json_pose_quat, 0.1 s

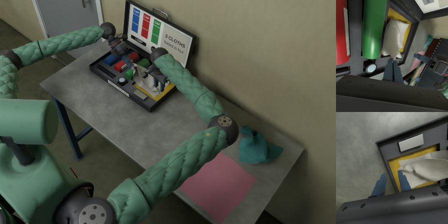R 801 133 111, 0 0 -100, 9 100 0, 32. L 807 349 124, 0 -70 -71, 0 -71 70, 2. Base. Camera -34 -569 1317, 49 37 -79, 64 -77 3
{"right": {"position": [0.801, 0.133, 0.111], "rotation": [0.000, 0.047, 0.999, 0.001], "gripper": 0.032}, "left": {"position": [0.807, 0.349, 0.124], "rotation": [0.381, 0.925, 0.000, 0.000], "gripper": 0.002}, "base": [0.000, 0.000, 0.000]}

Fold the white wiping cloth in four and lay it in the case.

{"right": {"position": [0.799, 0.152, 0.106], "rotation": [0.000, 0.056, 0.998, 0.000]}, "left": {"gripper": 0.005}}
